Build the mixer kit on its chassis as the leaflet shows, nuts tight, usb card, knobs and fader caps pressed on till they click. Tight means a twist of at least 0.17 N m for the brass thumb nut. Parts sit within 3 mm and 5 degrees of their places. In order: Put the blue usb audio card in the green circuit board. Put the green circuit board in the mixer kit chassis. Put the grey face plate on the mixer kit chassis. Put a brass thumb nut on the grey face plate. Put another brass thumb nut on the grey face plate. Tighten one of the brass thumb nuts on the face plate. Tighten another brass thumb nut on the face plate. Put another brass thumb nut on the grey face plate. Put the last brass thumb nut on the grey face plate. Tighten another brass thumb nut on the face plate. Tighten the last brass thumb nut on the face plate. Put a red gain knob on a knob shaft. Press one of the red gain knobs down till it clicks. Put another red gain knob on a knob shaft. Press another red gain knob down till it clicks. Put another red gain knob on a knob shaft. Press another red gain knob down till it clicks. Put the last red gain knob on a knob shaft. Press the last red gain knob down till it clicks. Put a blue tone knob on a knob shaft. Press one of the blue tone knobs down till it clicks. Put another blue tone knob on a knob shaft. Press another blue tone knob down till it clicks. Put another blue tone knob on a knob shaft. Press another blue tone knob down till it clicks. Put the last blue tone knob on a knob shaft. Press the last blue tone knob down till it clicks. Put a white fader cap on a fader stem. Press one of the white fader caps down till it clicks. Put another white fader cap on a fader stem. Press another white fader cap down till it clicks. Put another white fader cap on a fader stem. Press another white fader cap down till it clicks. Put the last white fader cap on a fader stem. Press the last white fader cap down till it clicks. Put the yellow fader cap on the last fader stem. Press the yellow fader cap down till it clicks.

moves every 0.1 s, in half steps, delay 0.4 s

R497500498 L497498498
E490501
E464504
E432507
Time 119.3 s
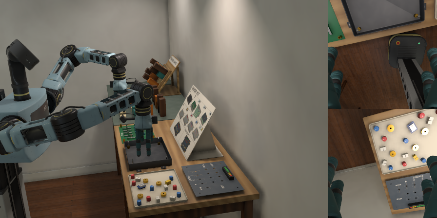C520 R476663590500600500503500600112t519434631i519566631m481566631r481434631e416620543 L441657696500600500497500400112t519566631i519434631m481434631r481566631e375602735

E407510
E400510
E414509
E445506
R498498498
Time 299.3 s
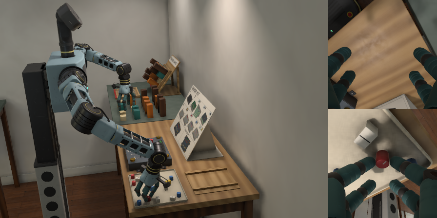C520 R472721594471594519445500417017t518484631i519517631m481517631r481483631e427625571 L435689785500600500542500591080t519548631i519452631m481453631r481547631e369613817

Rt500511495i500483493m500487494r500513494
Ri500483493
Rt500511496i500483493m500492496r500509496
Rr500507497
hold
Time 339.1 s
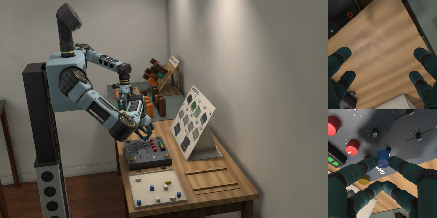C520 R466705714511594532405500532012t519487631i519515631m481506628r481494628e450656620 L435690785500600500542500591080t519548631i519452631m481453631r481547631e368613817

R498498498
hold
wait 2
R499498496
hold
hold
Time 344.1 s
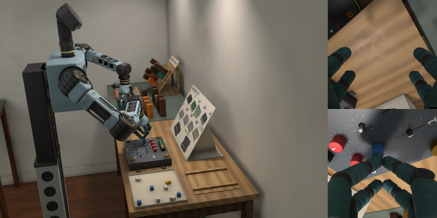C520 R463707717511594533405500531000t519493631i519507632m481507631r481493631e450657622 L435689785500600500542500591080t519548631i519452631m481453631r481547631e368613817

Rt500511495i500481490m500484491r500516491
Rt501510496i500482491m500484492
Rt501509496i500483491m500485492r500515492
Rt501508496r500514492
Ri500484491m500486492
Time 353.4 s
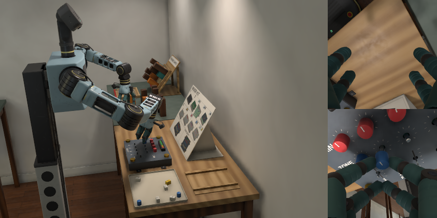C520 R462708705466594506470495405012t518486630i519515631m481506628r481494628e458648629 L435689785500600500542500591080t519548631i519452631m481453631r481547631e368613817

R498510498
R498506498
Rt500509497i500483492
hold
hold
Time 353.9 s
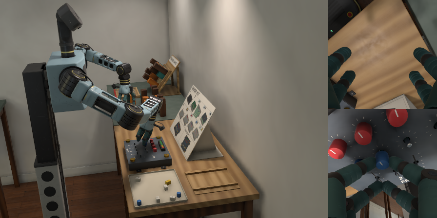C520 R462711705465594504471493405012t518486630i519515631m481506628r481494628e458648630 L435689785500600500542500591080t519548631i519452631m481453631r481547631e368613817

hold
hold
hold
hold
Rt500507498i500488496m500496498r500504498
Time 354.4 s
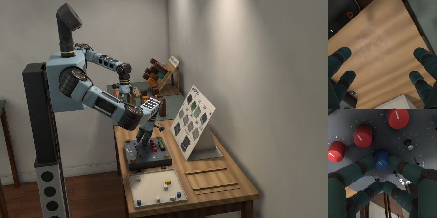C520 R462712705465594504471493405012t518486630i519514630m481506628r481494628e458648630 L435689785500600500542500591080t519548631i519452631m481453631r481547631e368613817

Rt500502500i500497499m500499500r500501500
Rt500499500i500501500m500501500r500499500
R498500498t500497500i500503500m500503500r500497500
Rt500497500i500503500m500503500r500497500
hold
Ri500501500m500505501r500495501
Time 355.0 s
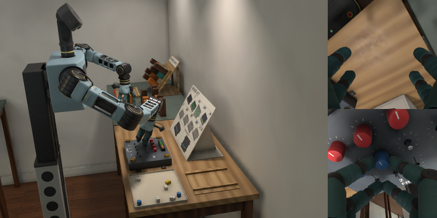C520 R462712705465594504471493405013t518485631i519515631m481506628r481494628e458648630 L435689785500600500542500591080t519548631i519452631m481453631r481547631e368613817

Ri500501500m500507502r500493502
Rt500499500m500507502r500493502
R498498498m500506502r500494502
R498494498
R499484496m500503501r500497501
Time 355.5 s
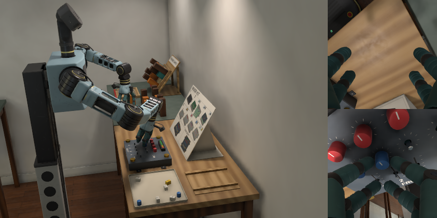C520 R462712705465594504471493405020t518482631i519518631m481510628r481490628e458649630 L435689785500600500542500591080t519548631i519452631m481453631r481547631e368613817

R499476496
R498474498
R498478498t500505500i500495500m500496500r500504500
R499486496
R498492491t500505500m500496500r500505500
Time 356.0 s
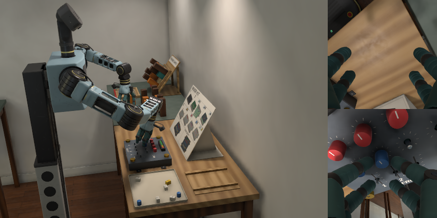C520 R462711705465594504470493405021t518481631i519519631m481518631r481482631e458648630 L435689785500600500542500591080t519548631i519452631m481453631r481547631e368613817

R496496489t500505500i500495500m500496500r500504500
R496498489t500505500i500495500m500496500r500504500
Rt500505500m500496500r500504500
R497500495t500505500i500495500m500496500r500504500
R497504495t500505500i500495500m500496500r500504500
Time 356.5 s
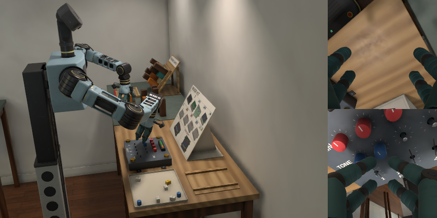C520 R462706704465594504471493405013t518486631i519515631m481515631r481485631e459647629 L435689785500600500542500591080t519548631i519452631m481453631r481547631e368613817

R499508496t500504500i500495500m500496500r500504500
R498512498i500496500m500496500r500504500
R496512497m500496500r500504500
R495514497t500504499i500495498m500497499r500503499
R495516495t500507497i500489495m500492496r500509496
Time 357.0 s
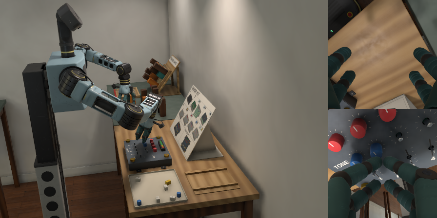C520 R462707703465594504471493405000t518493631i519508631m481510631r481491631e459647628 L435689785500600500542500591080t519548631i519452631m481453631r481547631e368613817

Rt501510495i500483491m500486492r500514492
Rt501510495i500481490m500485492r500515492
Rt501509495i500482490
Rt500508496i500483491m500487493
Rr500513493
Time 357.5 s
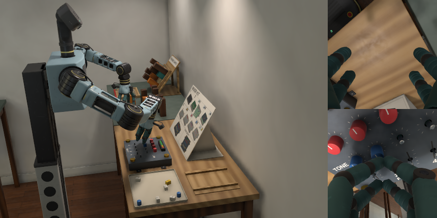C520 R462708703466594504471494405000t518497630i519508632m481507631r481494631e458647628 L435689785500600500542500591080t519548631i519452631m481453631r481547631e368613817

R497508493t500507496i500484491
R497500495t501507496m500488493r500512493
R500490492500502502500t501507496i500485492
R506484481500510502500t501504498i500491495m500493496r500507496
R515482464502520502500t500499500i500498498m500500499r500500499
R528488432503538505500m500501499r500500499
R540494404505556507500t500499500i500499499r500500499
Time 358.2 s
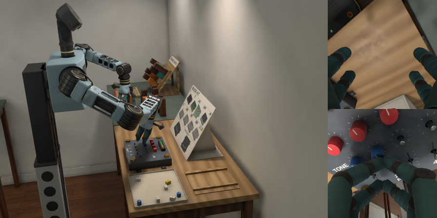C520 R461708703466594504471494405000t518496629i519507631m481506630r481495630e458647628 L435690785500600500542500591080t519548631i519452631m481453631r481547631e369613817

R550496382507570507500t500495500i500503500m500504500r500496500
R555498368507576505500t500487501i500512501m500511501r500488501
R558500365509578506500t500484501i500515501m500514502r500485502
R558500363509578504500r500488501
R558500363510578502500t500495500
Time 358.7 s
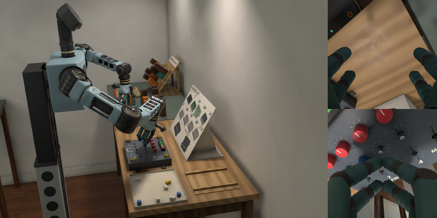C520 R466706693466593513451494413000t518494630i519507630m481508629r481493630e456646614 L435689785500600500542500591080t519548631i519452631m481453631r481547631e368613817

R556498362508578502500i500502500m500502500r500498500
R556498362508578500500t500501500
R559498361509578498500i500499500
R559498361511578498500r500501500
R557500360509578496500
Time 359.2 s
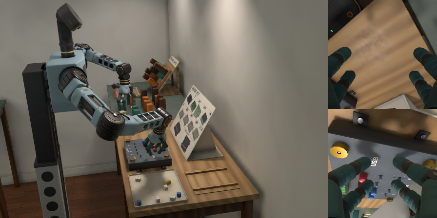C520 R480705663478590538410496458028t518477631i519522631m481521631r481479631e442639586 L435689785500600500542500591080t519548631i519452631m481453631r481547631e368613817

R555504358507578495500t500501500i500499500
R555510360507578493500i500499500m500499500r500501500
R551528367507574493500
R544542380505566493500
R533544409503550495500
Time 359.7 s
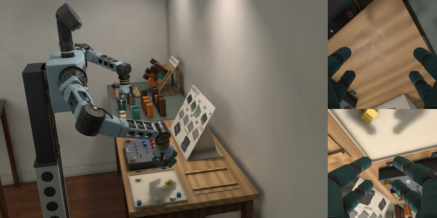C520 R494705631507586550402498518027t518478631i519522631m481521631r481479631e428627572 L435689785500600500542500591080t519548631i519452631m481453631r481547631e368613817

R520536441501534496500
R507522473498518498500
hold
hold
R498500502
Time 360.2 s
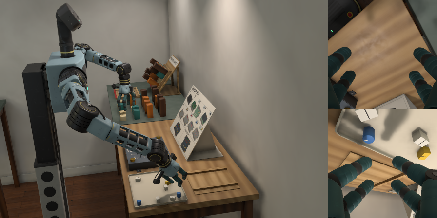C520 R507711602537583542426499567025t518479631i519521631m481520631r481480631e423623569 L435689785500600500542500591080t519548631i519452631m481453631r481547631e368613817

hold
hold
R501504504
R503510507500502500500
R505518507
